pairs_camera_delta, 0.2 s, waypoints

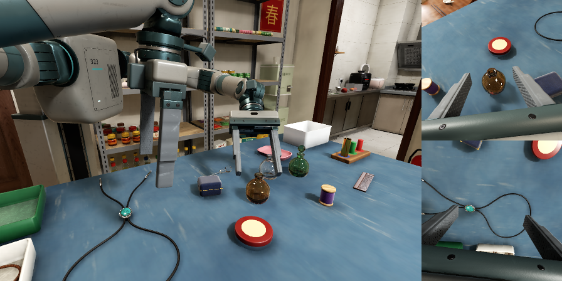R -100 36 376, -13 95 27, 45 30 -84, 128. L 112 69 503, -3 83 -55, -100 -1 3, 81. Camera 299, 0 -94 -33

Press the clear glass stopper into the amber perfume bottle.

R: position x=+0 y=+0 z=+0 | L: position x=-1 y=+34 z=-2 rotation rx=-0.1 ry=-0.1 rz=-0.1
